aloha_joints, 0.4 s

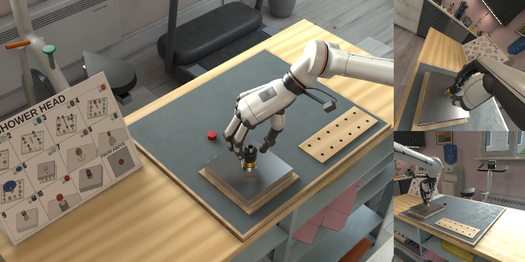R joints 0 -3 112 29 69 -106, 536 160 978, 6 12 -99, 42 90 13, 46, tips 21 33 176, 34 100 178, 9 101 178, -14 57 94, -30 55 85. Torso joints 373. Base. Camera -118 938 2008, 54 -48 -69, -67 -74 0
[-0.001, -0.045, 1.954, 0.507, 1.203, -1.844, 0.33, 0.021, 0.033, 0.176, 0.034, 0.100, 0.178, 0.009, 0.101, 0.178, -0.014, 0.057, 0.094, -0.030, 0.055, 0.085, 0.373, 0.000, 0.000, 0.000]

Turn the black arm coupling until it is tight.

[-0.036, -0.029, 1.940, 0.514, 1.170, -1.807, 0.34, 0.022, 0.034, 0.176, 0.034, 0.100, 0.178, 0.009, 0.100, 0.178, -0.014, 0.057, 0.094, -0.030, 0.055, 0.085, 0.373, 0.000, 0.000, 0.000]
